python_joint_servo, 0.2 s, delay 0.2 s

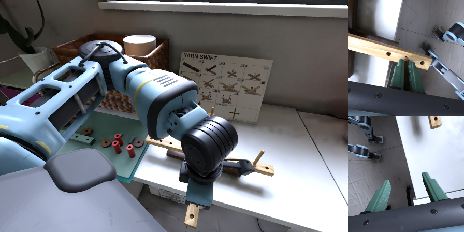R joints 111 45 -66 92 102 -97 -63, 533 -211 181, -13 33 -93, 93 37 0, 62. L joints 129 33 -100 132 90 -81 34, 355 103 109, 0 -1 -100, -90 -43 1, 8. Torso joints 337. Base. Head 39 41. Camera 202 53 510, 58 48 -66, 64 -77 0
right.servo_j([1.932, 0.783, -1.158, 1.610, 1.775, -1.693, -1.099])
right.gripper.move(0.062)
left.servo_j([2.246, 0.584, -1.747, 2.303, 1.573, -1.412, 0.585])
left.gripper.move(0.008)
torso.move(0.337)
base.move(0.000, 0.000, 0.000)
head.move(0.688, 0.722)

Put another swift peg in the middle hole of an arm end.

right.servo_j([1.931, 0.783, -1.159, 1.609, 1.775, -1.692, -1.100])
left.servo_j([2.233, 0.583, -1.757, 2.302, 1.554, -1.406, 0.586])
left.gripper.move(0.000)
